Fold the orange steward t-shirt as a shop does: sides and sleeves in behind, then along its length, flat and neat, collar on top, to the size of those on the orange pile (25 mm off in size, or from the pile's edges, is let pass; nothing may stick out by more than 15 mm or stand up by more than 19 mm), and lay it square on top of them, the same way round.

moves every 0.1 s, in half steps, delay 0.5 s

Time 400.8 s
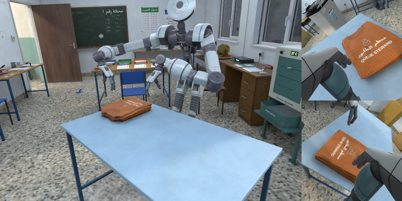C520 R404613673485598515568521429119t521486652i530630653m506631655e415553789 L502620646511599511572484567119t521514652i530370653m506370654e615598612

R492492514 L546488458497498500500
R493492513 L544490460
R493496510 L538494467
R495496509 L531496471500500500500e545476496
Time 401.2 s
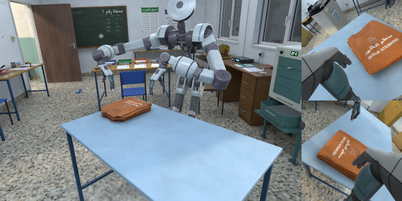C520 R402612675485598515567521429119t521486652i530630653m506631655e415552792 L509616640511599511572485568119t521514652i530370653m506370654e625594609

R494498506 L519500480
R497498503 L512500487
R499500501 L506502494
hold
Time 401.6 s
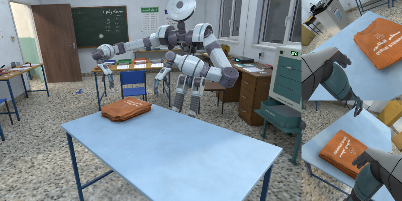C520 R400610678485598515567521429119t521486652i530630653m506631655e415551794 L518614632511599510572486568119t521514652i530370653m506370654e637589608

hold
hold
hold
hold
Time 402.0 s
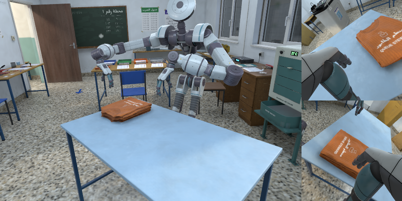C520 R400610679485598515567521429119t521486652i530630653m506631655e415551794 L521614629510599510572486568119t521514652i530370653m506370654e642587608

hold
hold
hold
hold
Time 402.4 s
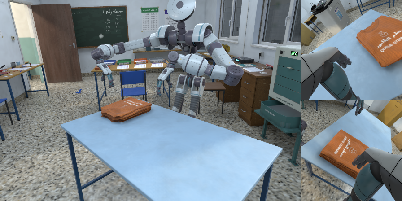C520 R400610679485598515567521429119t521486652i530630653m506631655e415550794 L521614629511599510572486568119t521514652i530370653m506370654e642587608

hold
hold
hold
hold
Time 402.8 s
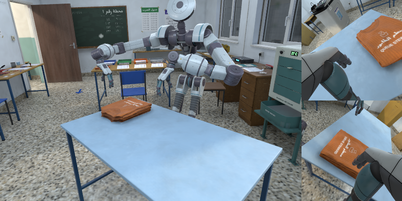C520 R400610679485598515567521429119t521486652i530630653m506631655e415550794 L521614629511599510572486568119t521514652i530370653m506370654e642587608

done
